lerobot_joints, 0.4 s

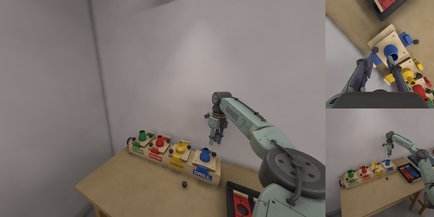R joints 28 113 -87 56 108 -105 158, 850 20 212, 1 1 -100, -79 61 0, 37. Torso joints 593. Base. Camera 239 42 568, 85 43 -29, 45 -89 0
{"j1.pos": 28.3, "j2.pos": 112.8, "j3.pos": -86.7, "j4.pos": 55.6, "j5.pos": 107.7, "j6.pos": -104.8, "j7.pos": 157.8, "grip.pos": 31, "t1.pos": 592.8, "forward.pos": 0.0, "left.pos": 0.0, "turn_left.pos": 0.0}

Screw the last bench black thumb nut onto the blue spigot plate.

{"j1.pos": 35.1, "j2.pos": 112.0, "j3.pos": -80.3, "j4.pos": 76.0, "j5.pos": 109.6, "j6.pos": -103.8, "j7.pos": 129.1, "grip.pos": 37, "t1.pos": 592.6, "forward.pos": 0.2, "left.pos": 0.0, "turn_left.pos": 0.0}
